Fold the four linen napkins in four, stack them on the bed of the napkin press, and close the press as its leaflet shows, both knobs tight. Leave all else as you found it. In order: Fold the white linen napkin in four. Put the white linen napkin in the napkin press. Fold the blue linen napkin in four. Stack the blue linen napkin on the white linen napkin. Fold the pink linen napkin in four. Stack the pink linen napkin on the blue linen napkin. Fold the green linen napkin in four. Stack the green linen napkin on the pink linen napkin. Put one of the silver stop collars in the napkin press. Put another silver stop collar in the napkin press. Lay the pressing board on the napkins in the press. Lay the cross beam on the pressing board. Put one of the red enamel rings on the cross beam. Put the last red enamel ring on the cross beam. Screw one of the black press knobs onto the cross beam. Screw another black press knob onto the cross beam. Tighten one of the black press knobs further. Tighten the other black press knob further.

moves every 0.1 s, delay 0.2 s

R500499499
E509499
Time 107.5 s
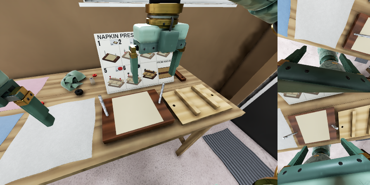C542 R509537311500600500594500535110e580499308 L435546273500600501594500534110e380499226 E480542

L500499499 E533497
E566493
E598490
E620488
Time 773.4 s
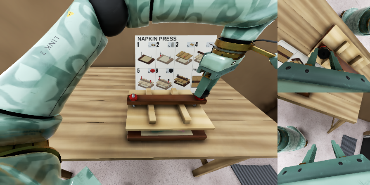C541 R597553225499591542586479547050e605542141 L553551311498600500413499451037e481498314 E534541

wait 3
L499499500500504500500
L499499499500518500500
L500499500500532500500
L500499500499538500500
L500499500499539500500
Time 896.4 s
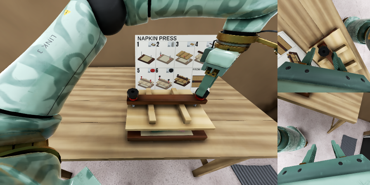C541 R597552224499591542586479547050e605542141 L552546310500600500425500434056e480497314 E534541

L476498499500503500500
L467499500500503500500
L461499500500503500500
L458499499499503500500
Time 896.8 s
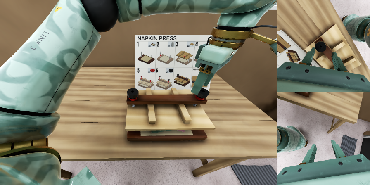C541 R597552224499591542586479547050e605542141 L546545310500600500422500437056e474495317 E534541

L457499499499504501500e460495507
L459500499500504501500e462497505
L460500499500503501500
L460500499499503501500
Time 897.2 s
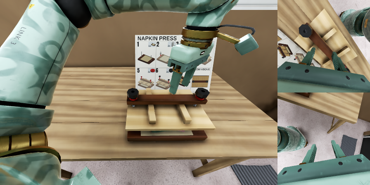C541 R597552224499591542586479547050e605542141 L526545310501600500419501442056e452494322 E534541

L458499499500504501500
L457500499500504501500
L459500499500503501500
L465500500500503501500
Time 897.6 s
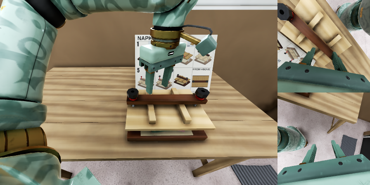C541 R597552224499591542586479547050e605542141 L509545310500600501415501447056e435496323 E534541

L472500499499503500500
L483502499499503501500
L492503500500502501500
L497506500
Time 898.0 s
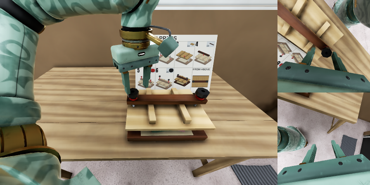C541 R597552224499591542586479547050e605542141 L495546310501600500413501451056e423500323 E534541

L499510499
L500510499
L500507500
L499504500
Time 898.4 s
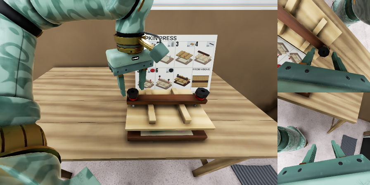C541 R597552224499591542586479547050e605542141 L494549310500600500412500452056e423501324 E534541

hold
hold
hold
L500499500500500500494
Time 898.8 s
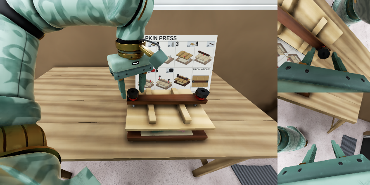C541 R597552224499591542586479547050e605542141 L493551310500600500413500452056e422502324 E534541

hold
hold
L500500499500500500494
hold
L500499500500500500494
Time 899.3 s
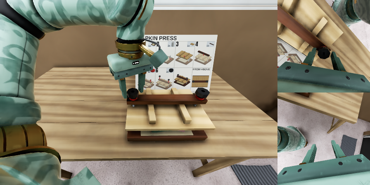C541 R597552224499591542586479547050e605542141 L494551310500600500413500452044e423502324 E534541

L499499500
L500499500500500500494
L500500500
L500500500500500500494
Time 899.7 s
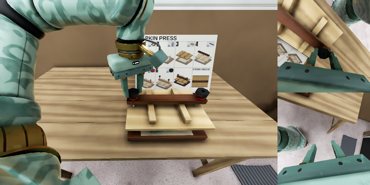C541 R597552224499591542586479547050e605542141 L494551310500600500413500452036e423502324 E534541

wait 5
L500500499500504500500
L500500499500510500500
L500500500500515500500
L500500500500499500500
L500499500500493500504
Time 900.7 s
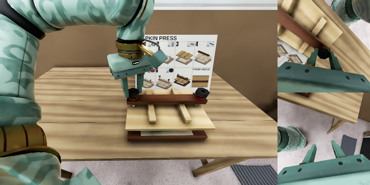C541 R597552224499591542586479547050e605542141 L493551309500600500409500458037e423503325 E534541

hold
L500499499500500500504
hold
L500499499500500500519
hold
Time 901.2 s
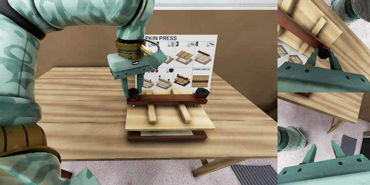C541 R597552224499591542586479547050e605542141 L493551309500600500411500455036e423502324 E534541

L500500500
hold
hold
hold
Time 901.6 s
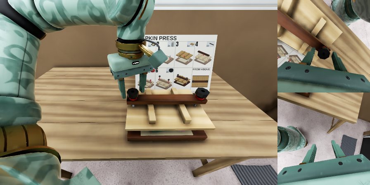C541 R597552224499591542586479547050e605542141 L494551310500600500411500455055e423502324 E534541

L499499499500499500500
L499499500500498500500
hold
hold
hold
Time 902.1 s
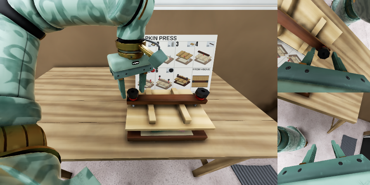C541 R597552224499591542586479547050e605542141 L493550310500600500412500453055e423502324 E534541

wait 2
L499500499500500500494
hold
L500500500500500500494
hold
L500499500500500500494
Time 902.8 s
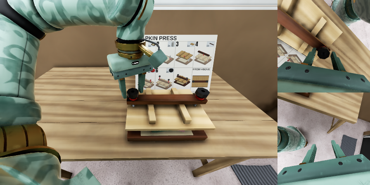C541 R597552224499591542586479547050e605542141 L493551310500600500412499453043e423502324 E534541

L499499499
L499499499500500500494
hold
hold
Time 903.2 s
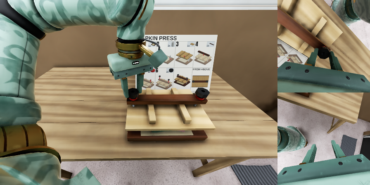C541 R597552224499591542586479547050e605542141 L493551310500600500412500453037e423502324 E534541

hold
hold
L500500500
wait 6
L500500500500502500500
L500500500500506500500
L500500500500510500500
L500500500500512500500
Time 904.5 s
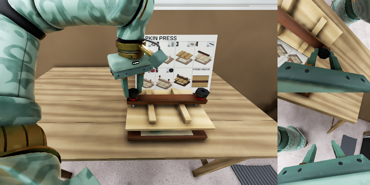C541 R597552224499591542586479547050e605542141 L493551310500600500411499455037e423503325 E534541

L500500500500497500500
hold
hold
hold
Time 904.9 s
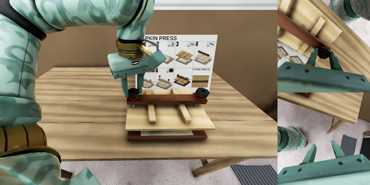C541 R597552224499591542586479547050e605542141 L493551310499600500410499456037e423503325 E534541

hold
L500500499500500500519
hold
L500499500
hold
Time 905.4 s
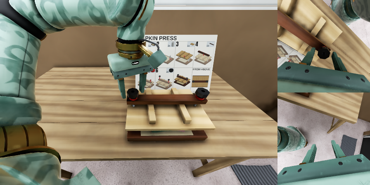C541 R597552224499591542586479547050e605542141 L493551310499600500410499456055e423503325 E534541

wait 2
L500497499
L500493499
L499490500
L499490500500499500503
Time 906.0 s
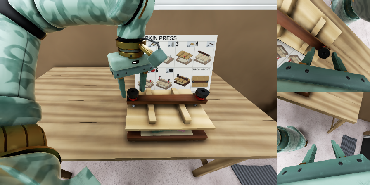C541 R597552224499591542586479547050e605542141 L494549310499600500410499456055e423502324 E534541

L499492500501497498500
L497496500501495497503
L490499503502492495500
L483499507503489493500
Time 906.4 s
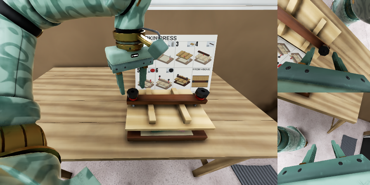C541 R597552224499591542586479547050e605542141 L493546310502600501412502452060e421501323 E534541

L476499510504487491500e464520493
L472500512504487491504e461529493
L470500513503487492500e463533492
L469500513503487492500e464532487
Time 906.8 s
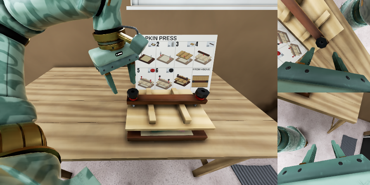C541 R597552224499591542586479547050e605542141 L485546313513599506422514439064e410506321 E534541

L470501512501488492500e466532484
L472502511498489491500e469535483
L473504512497489490500
L473507512497489490503
